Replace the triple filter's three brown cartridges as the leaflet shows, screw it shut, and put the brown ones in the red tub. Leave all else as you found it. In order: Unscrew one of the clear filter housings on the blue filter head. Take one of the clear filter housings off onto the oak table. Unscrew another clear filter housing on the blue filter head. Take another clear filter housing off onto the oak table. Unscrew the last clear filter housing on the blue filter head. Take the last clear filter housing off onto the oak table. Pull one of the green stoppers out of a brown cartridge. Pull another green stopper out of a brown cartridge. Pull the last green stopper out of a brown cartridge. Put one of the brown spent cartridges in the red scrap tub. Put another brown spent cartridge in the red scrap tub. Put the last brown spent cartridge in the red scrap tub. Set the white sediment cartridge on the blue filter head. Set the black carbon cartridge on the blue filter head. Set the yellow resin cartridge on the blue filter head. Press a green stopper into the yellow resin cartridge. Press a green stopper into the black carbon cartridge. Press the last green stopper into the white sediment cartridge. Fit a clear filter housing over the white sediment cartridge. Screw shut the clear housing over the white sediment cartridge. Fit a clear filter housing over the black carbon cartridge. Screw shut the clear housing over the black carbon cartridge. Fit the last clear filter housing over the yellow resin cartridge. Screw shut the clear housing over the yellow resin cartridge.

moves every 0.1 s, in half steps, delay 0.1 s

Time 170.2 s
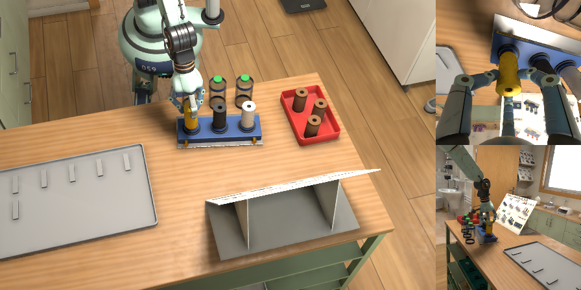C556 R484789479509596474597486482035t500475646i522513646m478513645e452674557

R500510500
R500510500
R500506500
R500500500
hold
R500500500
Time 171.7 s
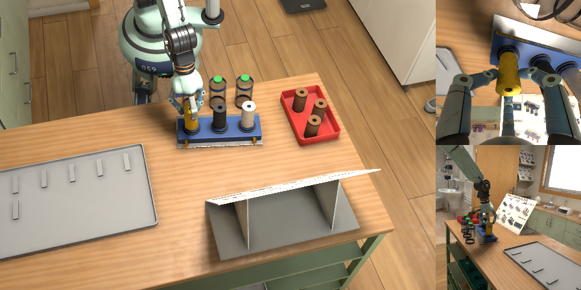C556 R484790479509596474597486482041t500472646i525514646m475514646e452674557

Rm495503501
Rm497502501
hold
hold
R500494500
R500470500i500501501
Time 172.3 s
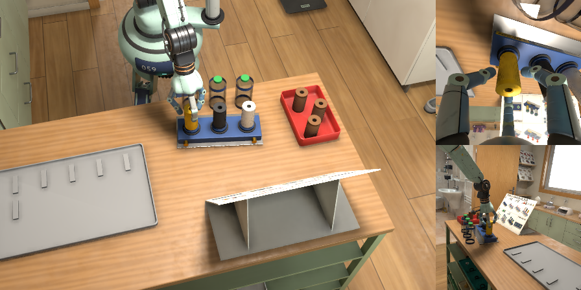C556 R484790479509596474597486482051t500467646i529516646m471517647e452674557

R499448503
R499444511504504501500
R500452523511508501500t500499501
R497468552518516502500
R494484582522520503500
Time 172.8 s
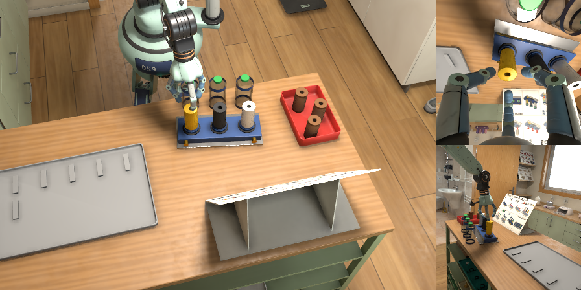C556 R483777485507598481596489475052t500466647i529517647m471517647e449671565

R494500599525522504500
R496514599525522506500
R497522579521520506500
R497526554516514505500
R497516528510508503500
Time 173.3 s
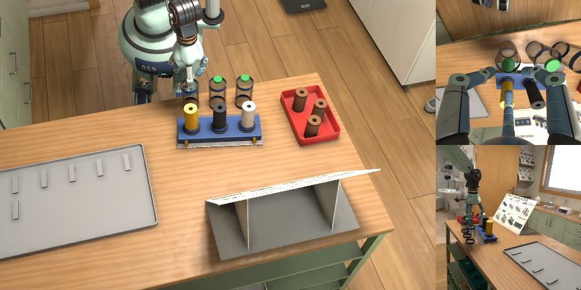C556 R482781508500600499590499457052t500466647i529517647m471517647e447669572

R499506509
hold
hold
R500506500
R501514502
R501520502
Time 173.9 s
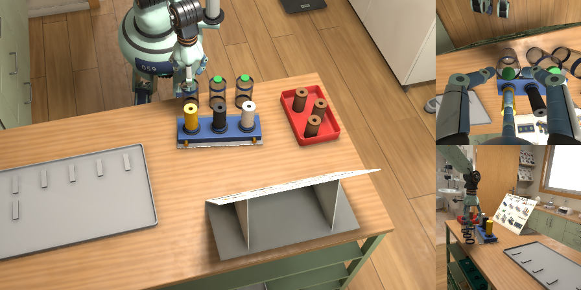C556 R482782509500600500590500456052t500466647i529517647m471517647e447670571

R500522500
R500520500
R500514500
hold
hold
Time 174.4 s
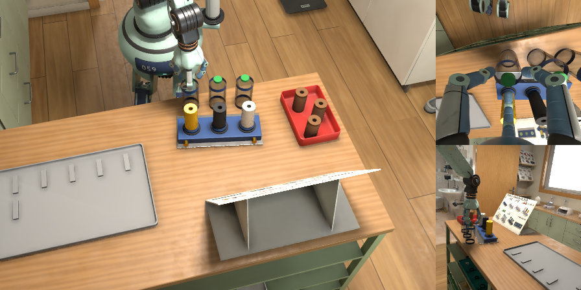C556 R482787509500600500590500456052t500466647i529517647m471517647e449670569

R500500500
hold
Rt500507500i494496500m505497500
Rt500513500i489493500m510494500
Rt500513500i489493500m510494500
Rt500513500i488493500m511494500
Rt500506500i494497500m507496500
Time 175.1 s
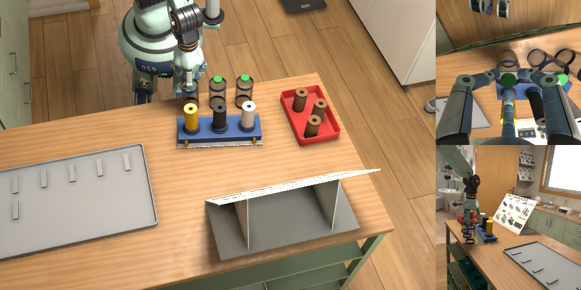C556 R482787509500600500590500456030t500478647i520511647m479512647e449670569

Rt500506500i494497500
Rt500504498i495497497m504498498
Rt500506497i492496496m506496496
hold
Ri493496496
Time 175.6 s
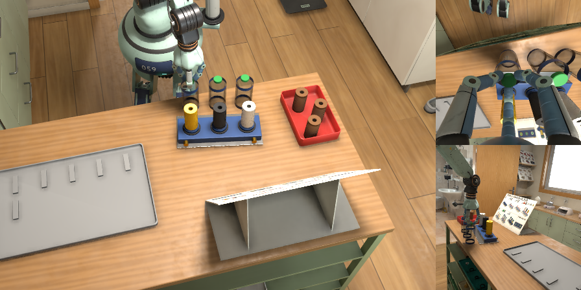C556 R482787509500600500590500456024t500482647i517510647m482511647e449670569

hold
hold
hold
hold
R500496500
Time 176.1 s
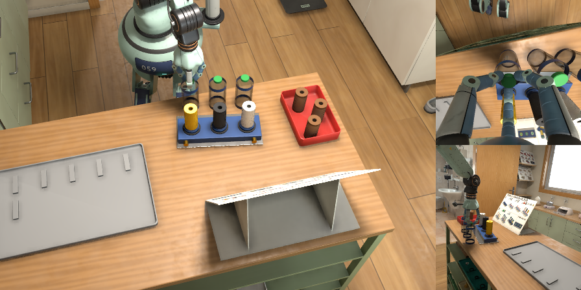C556 R482787509500600500590500456023t500482647i517510647m482510647e449670569

R501484496
R501468485
R503456453
R504450418
R508460394
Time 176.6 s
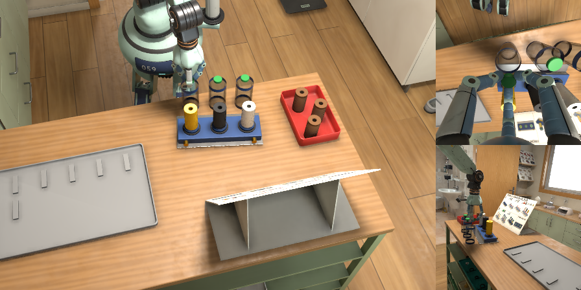C556 R482778500500600500590500456023t500482647i517510647m482510647e449671566

R509476385
R507502409i494496498m507498498
R503520442
R502518474
R499508492
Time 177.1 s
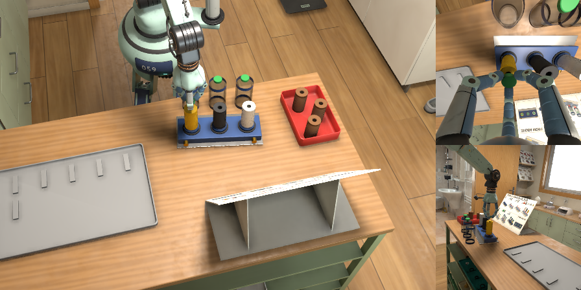C556 R484778479500600501590501456024t500482647i517510647m482512647e454677551

Rt500504498i493496497m506496497
hold
hold
R501502502
R501506504
